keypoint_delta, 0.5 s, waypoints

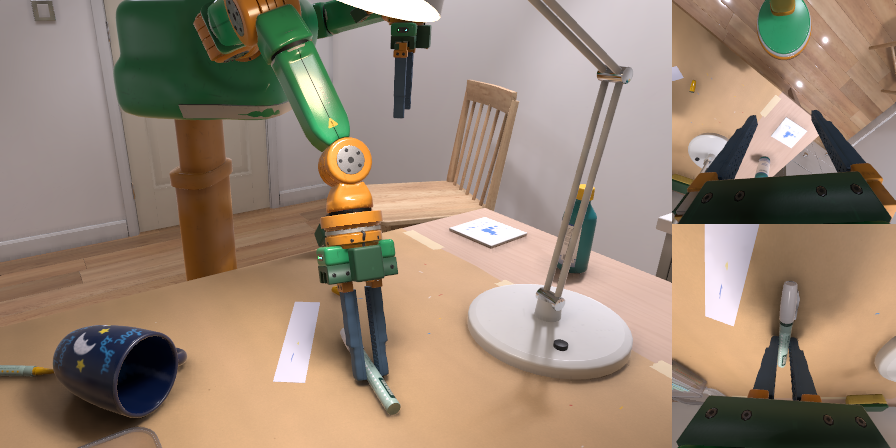R 36 366 483, 12 91 -39, 95 1 32, 14. L 116 154 931, 0 100 0, 25 0 97, 80. Camera 381, 0 37 93, 100 0 0

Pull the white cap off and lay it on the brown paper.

R500499501513502506486501497 L500500500500500500500500500
